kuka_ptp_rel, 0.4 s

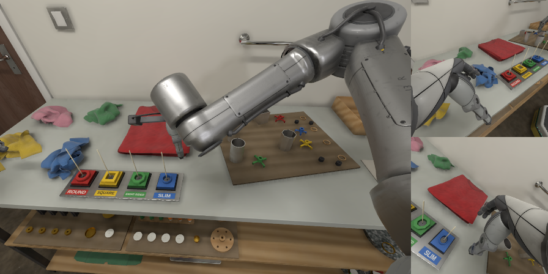R joints 100 50 -93 135 57 -88 121, 560 -52 172, 6 0 -100, 98 -17 6, 83, tips 10 1 134, 25 100 136, 7 101 136, -11 43 71. L joints 42 64 -7 71 103 -92 -14, 640 491 146, -26 -43 -87, -85 53 0, 104, tips 9 10 133, 25 -112 135, 7 -113 135, -11 -113 131. Torso joints 628. Base. Head -15 40. Camera 138 -19 537, 74 -20 -64, -26 -97 0

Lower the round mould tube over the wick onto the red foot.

R: PTP_REL {A1 -5.03, A2 12.87, A3 -4.19, A4 1.77, A5 -6.62, A6 6.87, A7 -7.04}
R: GRIP(80.6)
R: SET_thumb({thumb_x -0.4, thumb_y 2.1, thumb_z 0.0})
R: SET_index({index_x 0.1, index_y 0.9, index_z 0.1})
R: SET_middle({middle_x 0.0, middle_y -1.1, middle_z 0.0})
L: PTP_REL {A1 0.03, A2 -0.01, A3 0.01, A4 -0.19, A5 0.02, A6 -0.05, A7 -0.14}
